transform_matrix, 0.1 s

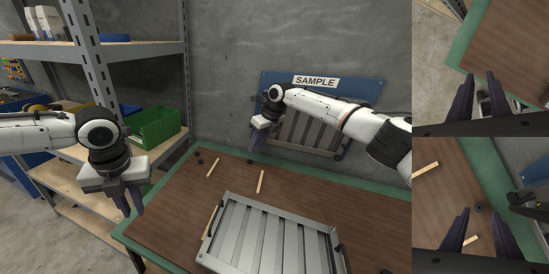R 650 -382 106, 23 6 -97, 24 -97 0, 38. L 467 82 118, 8 -1 -100, -8 -100 0, 22. Base. Camera 156 -25 506, 82 -24 -52, -28 -96 0
right matrix: 0.943 0.236 0.233 0.650 0.230 -0.972 0.057 -0.382 0.239 0.000 -0.971 0.106; gripper: 0.038
left matrix: 0.994 -0.078 0.083 0.467 -0.078 -0.997 -0.007 0.082 0.083 0.000 -0.997 0.118; gripper: 0.022
base: 0.000 0.000 0.000

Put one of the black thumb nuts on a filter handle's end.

right matrix: 0.944 0.233 0.232 0.654 0.226 -0.972 0.055 -0.381 0.239 0.000 -0.971 0.079
left matrix: 0.994 -0.079 0.082 0.467 -0.078 -0.997 -0.008 0.082 0.082 0.002 -0.997 0.118
